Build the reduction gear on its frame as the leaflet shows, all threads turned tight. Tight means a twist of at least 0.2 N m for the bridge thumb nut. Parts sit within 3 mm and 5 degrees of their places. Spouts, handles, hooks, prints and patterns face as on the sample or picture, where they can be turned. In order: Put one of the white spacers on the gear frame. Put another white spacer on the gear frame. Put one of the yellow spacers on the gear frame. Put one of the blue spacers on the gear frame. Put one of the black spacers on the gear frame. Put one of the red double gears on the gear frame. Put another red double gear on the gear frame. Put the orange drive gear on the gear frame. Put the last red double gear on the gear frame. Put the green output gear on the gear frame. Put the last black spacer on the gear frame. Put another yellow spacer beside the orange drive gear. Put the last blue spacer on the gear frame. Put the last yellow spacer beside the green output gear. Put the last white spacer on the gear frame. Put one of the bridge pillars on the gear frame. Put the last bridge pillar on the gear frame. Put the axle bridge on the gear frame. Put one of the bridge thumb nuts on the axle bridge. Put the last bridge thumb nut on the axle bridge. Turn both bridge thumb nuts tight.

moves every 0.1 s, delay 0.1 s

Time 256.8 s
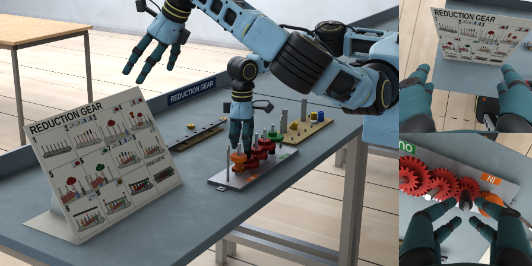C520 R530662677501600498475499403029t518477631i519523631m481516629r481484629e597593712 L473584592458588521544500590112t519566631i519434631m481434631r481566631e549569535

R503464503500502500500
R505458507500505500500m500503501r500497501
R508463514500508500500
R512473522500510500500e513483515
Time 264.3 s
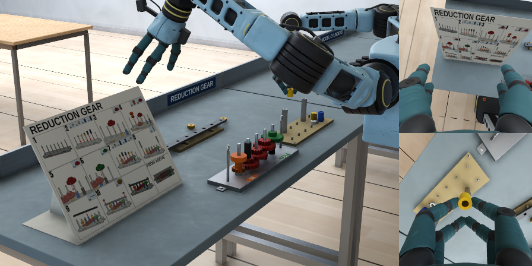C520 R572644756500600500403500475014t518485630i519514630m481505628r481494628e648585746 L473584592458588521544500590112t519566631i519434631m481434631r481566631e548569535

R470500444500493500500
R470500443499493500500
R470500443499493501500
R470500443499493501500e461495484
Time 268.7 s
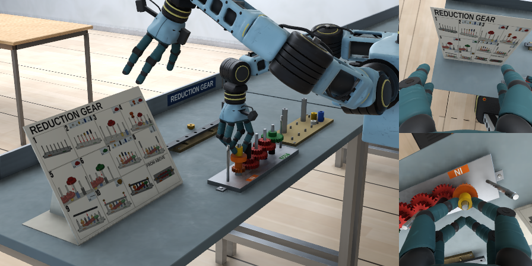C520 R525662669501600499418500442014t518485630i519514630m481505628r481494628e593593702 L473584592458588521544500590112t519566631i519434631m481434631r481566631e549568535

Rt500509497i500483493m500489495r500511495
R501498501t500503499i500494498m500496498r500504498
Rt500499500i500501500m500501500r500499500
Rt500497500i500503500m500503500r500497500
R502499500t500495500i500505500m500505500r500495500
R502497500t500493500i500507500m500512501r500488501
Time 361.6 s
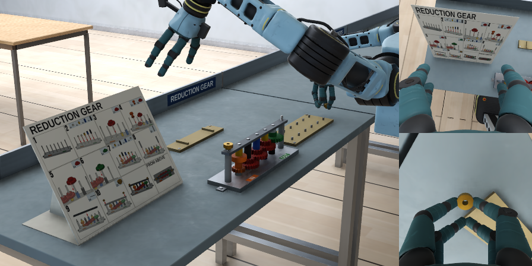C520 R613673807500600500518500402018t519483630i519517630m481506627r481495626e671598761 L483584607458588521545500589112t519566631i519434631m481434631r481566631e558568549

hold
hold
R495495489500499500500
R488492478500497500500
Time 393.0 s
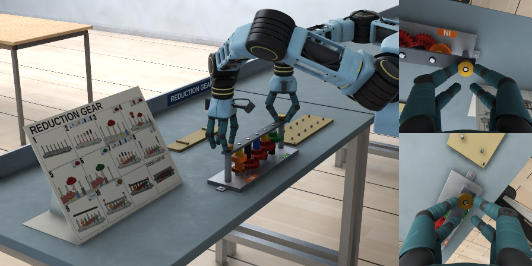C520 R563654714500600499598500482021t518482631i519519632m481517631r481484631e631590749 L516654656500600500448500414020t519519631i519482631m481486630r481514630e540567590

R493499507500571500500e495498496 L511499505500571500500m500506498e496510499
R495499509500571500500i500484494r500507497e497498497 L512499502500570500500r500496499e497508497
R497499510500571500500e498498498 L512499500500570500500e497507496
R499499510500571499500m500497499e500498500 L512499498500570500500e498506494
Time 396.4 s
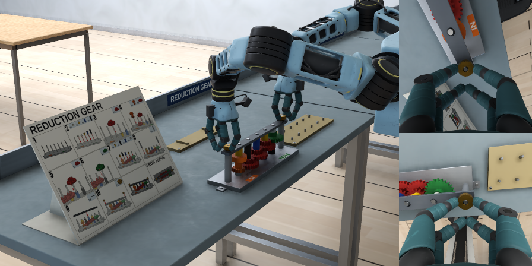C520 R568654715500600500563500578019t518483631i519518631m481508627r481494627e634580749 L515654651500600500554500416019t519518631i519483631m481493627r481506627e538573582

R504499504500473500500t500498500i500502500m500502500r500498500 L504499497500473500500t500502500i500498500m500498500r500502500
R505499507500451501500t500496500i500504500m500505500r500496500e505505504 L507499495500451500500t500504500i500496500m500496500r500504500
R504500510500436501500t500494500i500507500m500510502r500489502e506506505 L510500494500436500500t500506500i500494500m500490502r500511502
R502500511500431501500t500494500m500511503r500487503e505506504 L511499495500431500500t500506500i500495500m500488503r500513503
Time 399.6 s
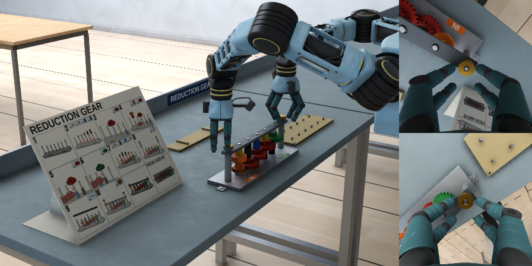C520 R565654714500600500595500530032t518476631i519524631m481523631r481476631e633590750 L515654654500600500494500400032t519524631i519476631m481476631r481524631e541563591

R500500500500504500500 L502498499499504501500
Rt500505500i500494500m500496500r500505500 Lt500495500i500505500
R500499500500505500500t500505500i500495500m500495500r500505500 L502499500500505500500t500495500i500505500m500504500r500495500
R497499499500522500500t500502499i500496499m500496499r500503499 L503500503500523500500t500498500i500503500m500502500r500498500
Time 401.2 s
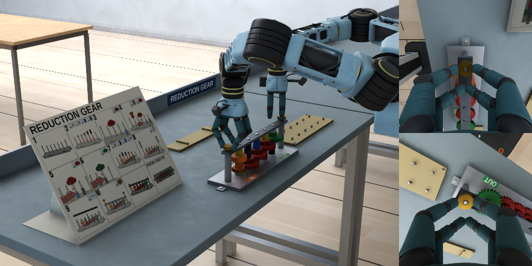C520 R559654719500600500479500402019t518483630i519518631m481506627r481493627e630589748 L523654657500600500424500565019t519518631i519482631m481494627r481507627e538570587

R506499508500562500500 L506499490500567500500e501501491
R508499507500562500500 L504499489499567500500e501500493
R509499506500563500500 L502499489499566500500e501501493
R510499504500563500500 L500499489499567500500e502498494
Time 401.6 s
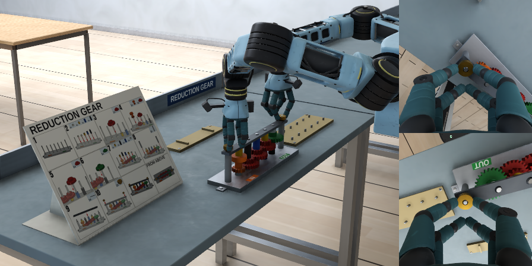C520 R561654722500600499417500444019t518482630i519517631m481506627r481493627e632587750 L524654653500600500496500600019t519518631i519482631m481494627r481507627e538572583

R511499502501563500500 L498499489500567500500
R511499501500562500500 L496499491500567500500e502497495
R511499499500559500500 L495499492500563500500e501499498
R508499499500541500500 L496499495500544500500e501498500
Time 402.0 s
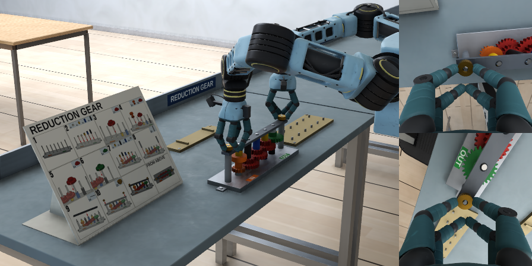C520 R565654723500600500402500518019t518482630i519517631m481506627r481493627e635586751 L523654650500600500571500571019t519518631i519482631m481494627r481507627e539571580

R505499499500521500500
hold
L501499499
hold
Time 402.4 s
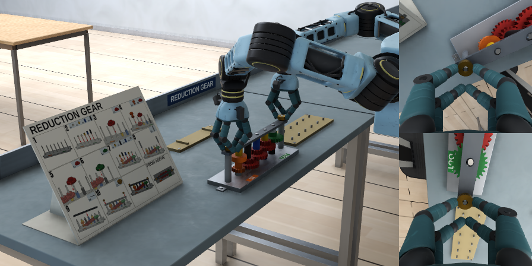C520 R566654723500600500410500544019t518482630i519517631m481506627r481493627e636585752 L522654649500600500588500548019t520518631i519482631m481494627r481507627e539571580

R502499500500500500500t501513496i500481492m500493497r500507497 L501499499500501500500t499487495i501520492m500507497r500493497
R502499500500502500500t501522490i500468482m500481488r500519488 L501499499500502500500t499478490i501532483m500519489r500481489
R502499500500503500500t500529484i500459471m500471478r500529478 L501499499500503500500t499471484i501541473m500527480r500472480
Rt500529484i500458471 L501499499500503501500i501541473
Rt500530484i500457470m500472478r500529479 Li501541473m500527481
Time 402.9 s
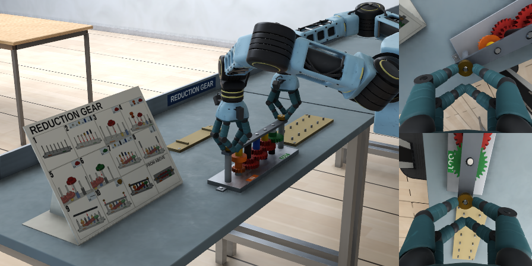C520 R566654723500600500411500546017t519483630i519517631m481505626r481495626e636585752 L522654649500600500589500546017t519517630i519483631m481495626r481505626e539571580

Rt500529484 Lt499472485i501541473m500526481
R501498500500502500500 L501499499500501500500i501541473
R502498500500508500500 L500499499500507500500
R503498499500514500500 L499499498500514500500
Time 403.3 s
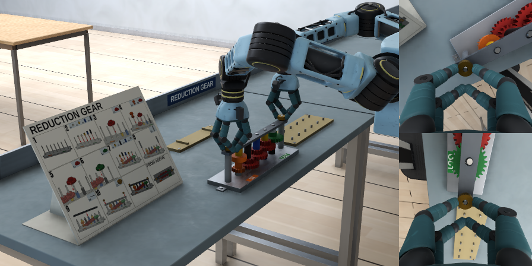C520 R566654723500600500412500547017t518483630i519516631m481505626r481495626e636585752 L522654649500600500590500544017t519516630i519483631m481495626r481505626e539571580

R504499498500519500500 L498499498500519500500
R504499498500521500500 L498499498500521500500
R504498498500522500500 L498498498500522500500
R504498498500522500500e500495499 L498498498500522500500
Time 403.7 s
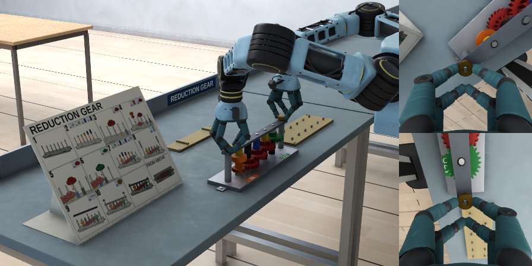C520 R567654722500600500424500565017t518483630i519516631m481505626r481495626e636585752 L521654649500600500597500524017t519516630i519483631m481495626r481505626e539571579

R504498497500521500500 L497499499500522500500i501541472
R503498497500520500500 L498499499500520500500e500496505
R503499498500514501500 L499499499500514500500
L500498499500508501500
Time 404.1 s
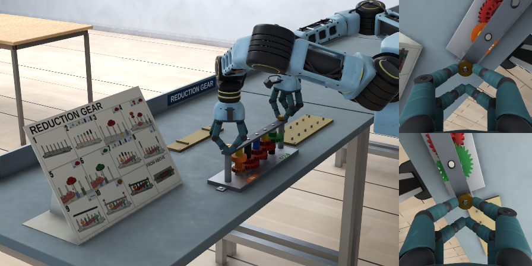C520 R568654721501600500443500582017t518483630i519516631m481505626r481495626e636583752 L520654649500600500600500499017t519516630i519483631m481495626r481505626e539572579

Li501542472
Li501542472
Li501542472
R501498500500502500500 Li501542472
R502498499500508500500 Li501542472
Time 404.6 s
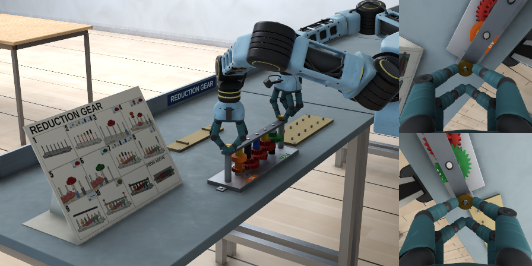C520 R568654721500600500446500584017t518483630i519516631m481505626r481495626e637583752 L519654649499600500600501495017t519517630i519483631m481495626r481505626e539571580

R502498498500515500500 Li501542472
R503498497500519500500 Li501542472
R503498497500521500500 Li501542472
R502499497500521500500 Li502542472
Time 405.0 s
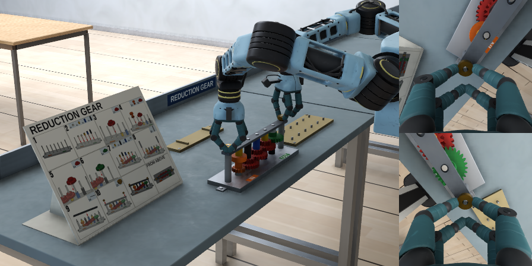C520 R568654720500600500461500592017t518483630i519516631m481505626r481495626e637583752 L519654649499600500600501495017t519517630i519483631m481495626r481505626e539571580

R502499497500520500500 Li502541472
R502498498500514501500 Li502542472
R502498499500508501500 Li502542472
Li502542472
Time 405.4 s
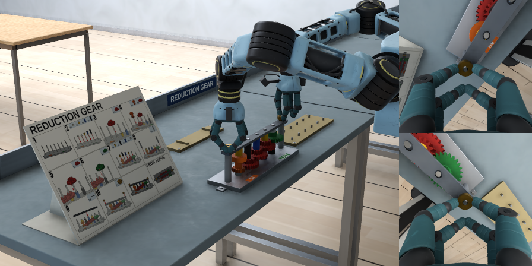C520 R568654719500600500480500598017t518483630i519516631m481505626r481495626e636583752 L519654649499600500600501495017t519517630i519483631m481495626r481505626e539571580

Li502542472
Li502542472
R501498500500502500500 Li502542472
R501498499500507500500 Li502542472
R502498498500512500500 Li502542472
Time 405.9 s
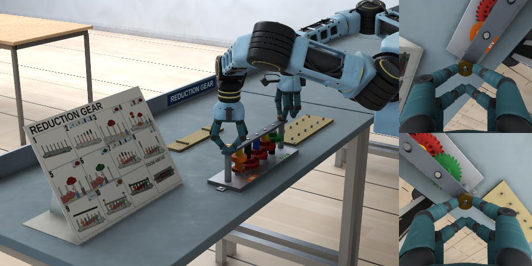C520 R568654719500600500482500598017t518483630i519516631m481505626r481495626e636583752 L519654649499600500600501495017t519516630i519483631m481495626r481505626e539571580

R502499497500516500500 Li502542472
R502499497500516500500 Lt499472486i502542472
R502498498500512500500 Li502542472
Li502542472
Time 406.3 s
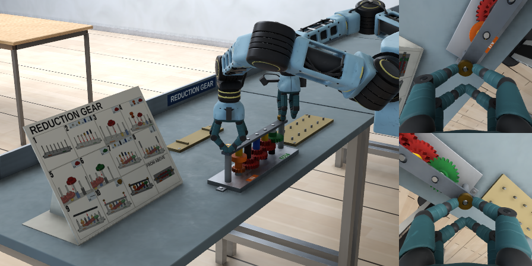C520 R569654719500600500499500600017t517483630i519516631m481505626r481495626e636583751 L519654649499600500600501495017t519517630i519483631m481495626r481505626e539571580

Li502541472
Li502541472r500474481
Li502541472
Rt501523490i500465480m500478485r500522485 Lt499479491i502533482m500520487r500479487
Rt500508497i500487495m500492496r500508496 Lt500492497i501512495m500507496r500493496
Rt500499500i500501500m500501500r500499500 L501498499t500501500i500499500m500499500r500501500
R501498500t500497500i500503500m500503500r500497500 Lt500503500i500497500m500497500r500503500
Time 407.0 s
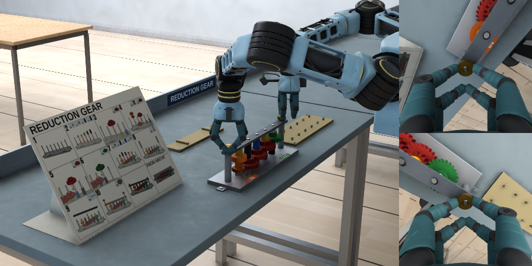C520 R569654718501600500502500600019t517482630i519517631m481505627r481494627e636583751 L519654649499600500600501495019t520517631i519482631m481494627r481506627e539571580

Rt500495500i500505500m500504500r500495500 Lt500505500i500495500m500496500r500505500
Rt501483500i500517500m500522503r500479503 Lt499517500i500483500m500479503r500521503
Rt501479500i500519500m500527504r500473504 L501499500t499520500i500480500m500473504r500527504
Rt501486500m500525503r500476503 Lt499514500i500486499m500475503r500524503
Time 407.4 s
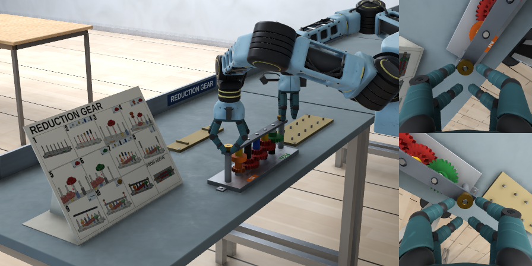C520 R569654718500600500502500600040t517471631i519527631m481517629r481483629e636582751 L519654648499600500600501495040t519529631i519472631m481484629r481517629e539571580

R502498500t501495500i500508499r500485501 L501497500i500493499r500515501
R502488499i500503500m500508501e502493499 L501488500m500492500r500508500
R502476499m500504500r500496500e504488499 L502476499
R506461499e508482499 L503461496
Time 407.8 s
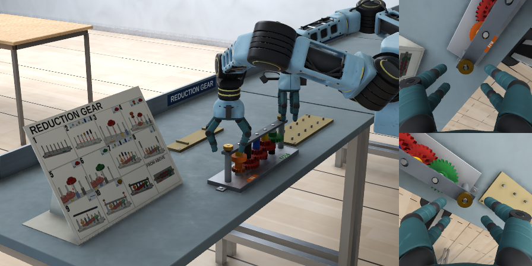C520 R569652718500600500502500600060t518462631i519538631m481536631r481464631e636582751 L519651649499600500600501495060t519538631i519462631m481464631r481536631e540570579

R512451499 L506451490
R524451498m500501500 L511451479
R534458497 L516458470
R536470497 L516470468
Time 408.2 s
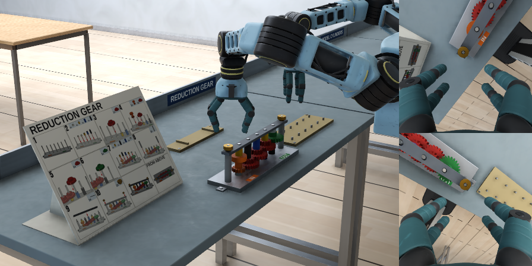C520 R574636718500600500502500600060t519462631i519538631m481538631r481463631e641575752 L521635644499600501600501495060t519538631i519462631m481463631r481537631e543567573

R531480498 L514480473
R519490499 L508490484
hold
hold
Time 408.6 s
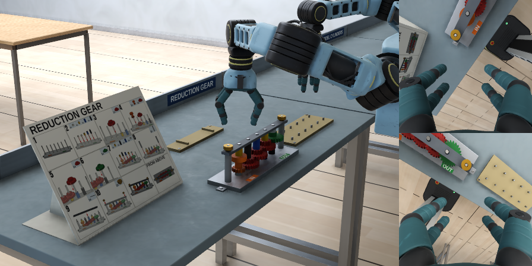C520 R583629717500600500502500600060t519462631i519538631m481538631r481463631e650573754 L526629635499600501600501494060t519538631i519462631m481463631r481537631e548568562

hold
L502499499
hold
hold
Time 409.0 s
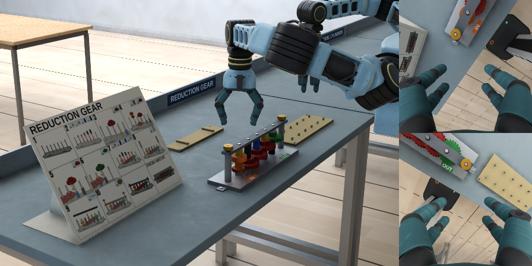C520 R583629717500600500502500600060t519462631i519538631m481538631r481463631e650573754 L525629635499600500600501495060t519538631i519462631m481463631r481537631e548568562

hold
hold
hold
hold
hold
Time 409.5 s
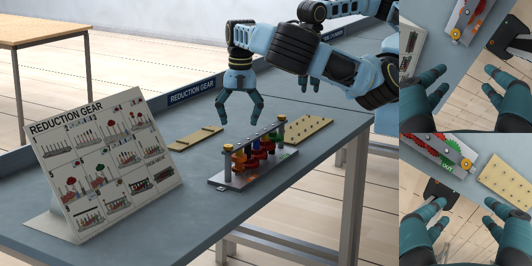C520 R583629717500600500502500600060t519462631i519538631m481538631r481463631e650573754 L525629635499600500600501495060t519538631i519462631m481463631r481537631e548568562

hold
hold
hold
hold
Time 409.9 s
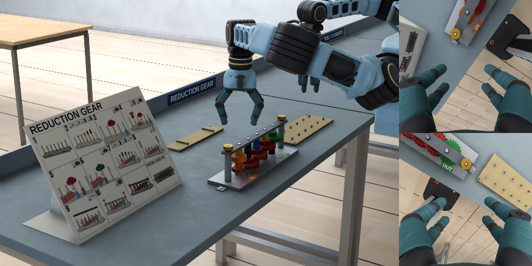C520 R583629717500600500502500600060t519462631i519538631m481538631r481463631e650573754 L525629635499600500600501495060t519538631i519462631m481463631r481537631e548568562

hold
hold
hold
hold
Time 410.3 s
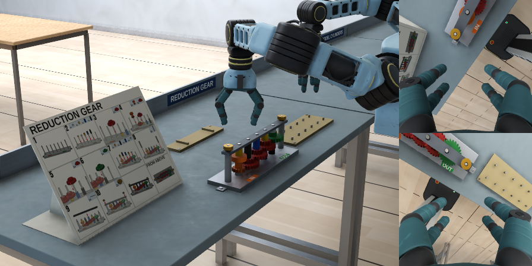C520 R583629717500600500502500600060t519462631i519538631m481538631r481463631e650573754 L525629635499600500600501495060t519538631i519462631m481463631r481537631e548568562

done
